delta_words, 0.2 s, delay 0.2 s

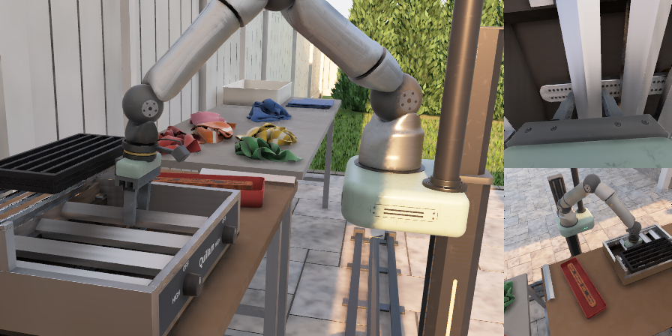R -221 368 997, -9 100 2, -23 0 -97, 50. Camera 441, 1 26 97, 100 -3 0

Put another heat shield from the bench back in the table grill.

R down 5 close 10
